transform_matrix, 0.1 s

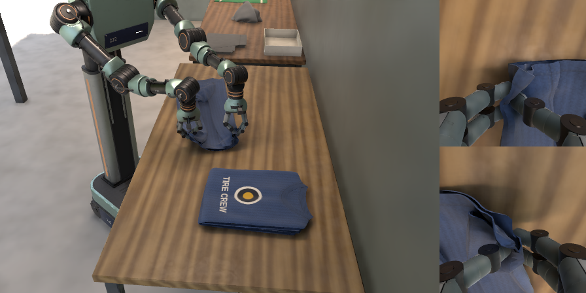R 576 -72 69, -17 16 -97, -65 -76 -1, 0, tips 0 -9 143, 12 7 145, -12 9 146. L 698 70 67, 11 -10 -99, -65 -76 0, 0, tips 0 6 143, 12 -7 145, -12 -7 145. Base. Camera 1532 -946 924, -55 60 -58, 74 67 0
right matrix: 0.740 -0.650 -0.173 0.576 -0.630 -0.760 0.162 -0.072 -0.236 -0.011 -0.972 0.069; gripper: 0.000; thumb: 0.000 -0.009 0.143; index: 0.012 0.007 0.145; middle: -0.012 0.009 0.146
left matrix: 0.755 -0.645 0.115 0.698 -0.638 -0.764 -0.097 0.070 0.150 0.000 -0.989 0.067; gripper: 0.000; thumb: 0.000 0.006 0.143; index: 0.012 -0.007 0.145; middle: -0.012 -0.007 0.145
base: 0.000 0.000 0.000

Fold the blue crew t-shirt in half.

right matrix: 0.742 -0.650 -0.165 0.575 -0.628 -0.760 0.169 -0.072 -0.235 -0.022 -0.972 0.069; thumb: 0.000 0.001 0.139; index: 0.012 0.001 0.143; middle: -0.012 0.000 0.142
left matrix: 0.750 -0.652 0.112 0.700 -0.644 -0.758 -0.098 0.071 0.149 0.001 -0.989 0.067; thumb: 0.000 -0.001 0.139; index: 0.012 0.000 0.141; middle: -0.012 -0.001 0.142
